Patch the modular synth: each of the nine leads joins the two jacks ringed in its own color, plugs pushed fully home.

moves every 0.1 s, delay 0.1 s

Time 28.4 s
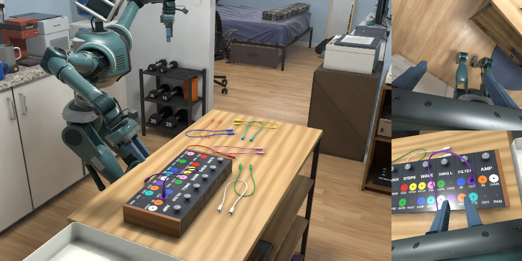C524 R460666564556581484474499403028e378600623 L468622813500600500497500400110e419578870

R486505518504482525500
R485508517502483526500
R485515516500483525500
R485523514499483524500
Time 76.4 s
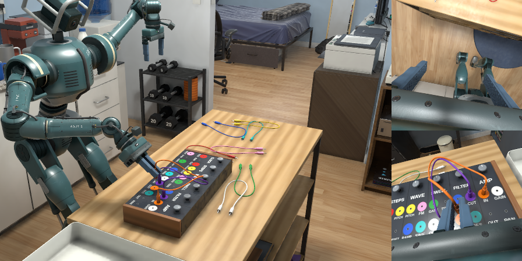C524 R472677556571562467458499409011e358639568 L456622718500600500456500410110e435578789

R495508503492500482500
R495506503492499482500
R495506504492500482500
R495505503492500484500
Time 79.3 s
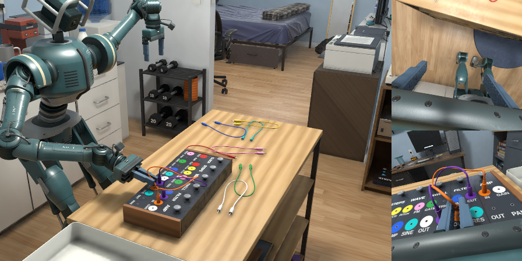C524 R469685558588523459458499409011e347658573 L456622718500600500456500410110e435578789

hold
R500500500500500501500
R501498500502500504500
R502498500504500510500
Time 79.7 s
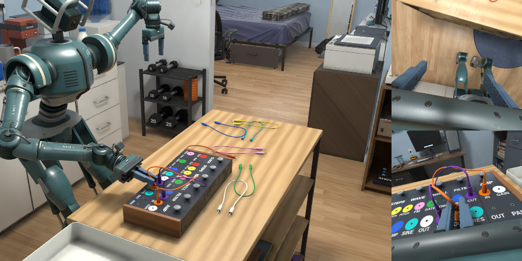C524 R469685558588525459458498409011e347657573 L456622718500600500456500410110e435578789

R503498499507500516500
R503500499510500521500
R502500499511500524500
R502501500511500523500
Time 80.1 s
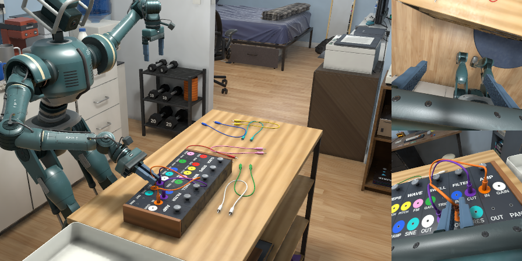C524 R470684557579549463458498409011e352647569 L456622718500600500456500410110e435578789

R501501501509500519500e522479500
R501501502506500513500
R500500501503500506500
hold
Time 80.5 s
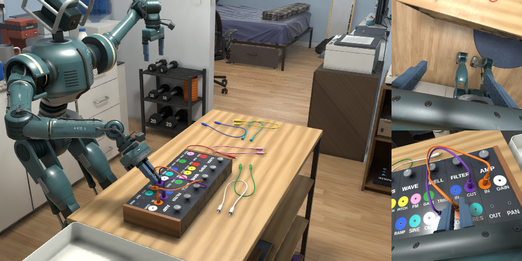C524 R471684557564570469458498409011e361638569 L456622718500600500456500410110e435578789

hold
hold
R500501501501500501500
R499502501502500502500
R499503500
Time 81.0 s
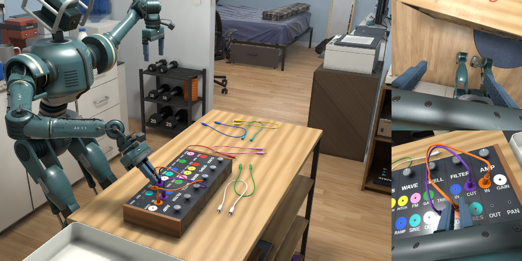C524 R470685557563571470458499409011e361638569 L456622718500600500456500410110e435578789

R500504500
R500506500
R500505500
R500504500
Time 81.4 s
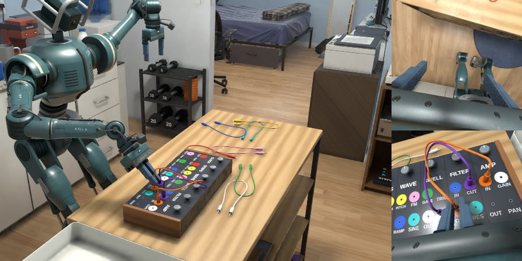C524 R470686557563572471458499409011e362638569 L456622718500600500456500410110e435578789

hold
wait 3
R500503500 L500500500
R500505500
R500507500501500501500
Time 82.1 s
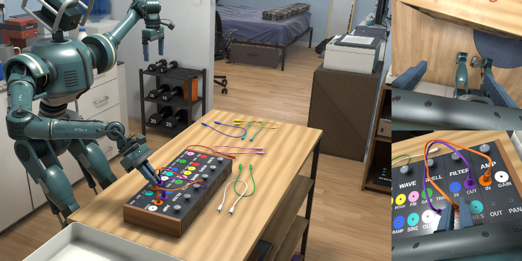C524 R470686557563572471458499409011e362639569 L456622718500600500456500410110e435578789

R500508500501500502500
R500508500
R500511500
R499512500501500502500
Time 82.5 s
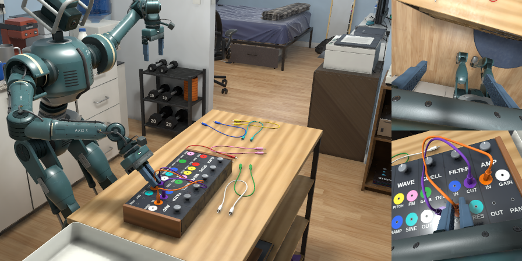C524 R470688557562573471458499409011e362639569 L456622718500600500456500410110e435578789

R499513500
R499513500501500502500
R499515500501500503500
R499518500
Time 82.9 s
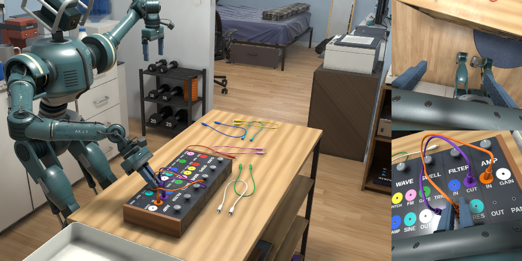C524 R470689557562573471458499409011e362640570 L456622718500600500456500410110e435578789

R499521500502500504500
R499523500
R501503499500500500500
hold
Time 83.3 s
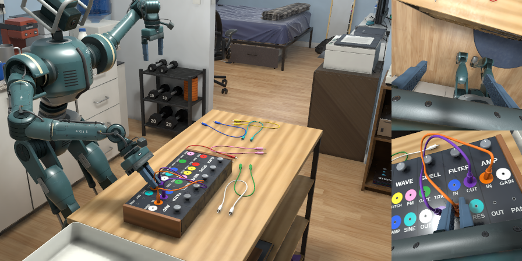C524 R470689557562573471458499409011e363640570 L455622718500600500456500410110e435578789

hold
hold
hold
hold
R501502499
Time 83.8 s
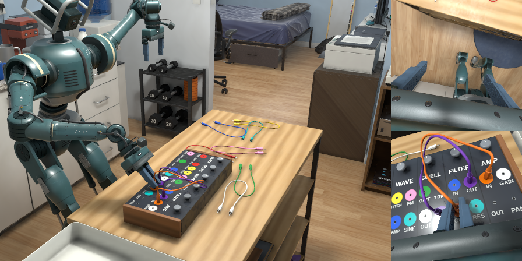C524 R470689557562573471458499409011e362640570 L456622718500600500456500410110e435578789

R500501499500500500511
hold
hold
hold
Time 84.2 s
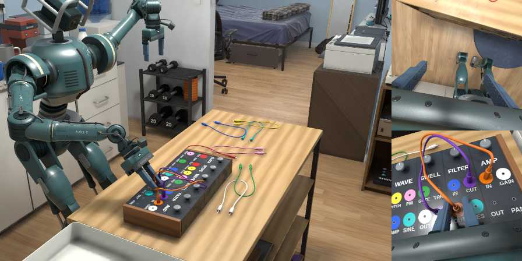C524 R470689557562573471458499409022e362640569 L456622718500600500456500410110e435578789

R499498501
R493490503
R485481506
R480474509
R478472510
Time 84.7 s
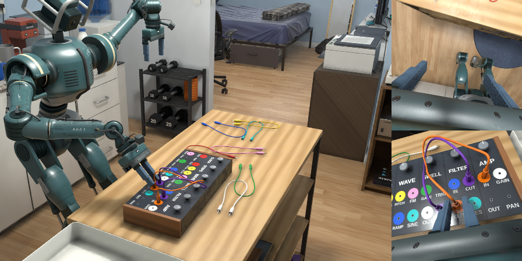C524 R467685558562573471458499409022e359638568 L456622718500600500456500410110e435578789

R481476509
R487483506
R493491503
hold
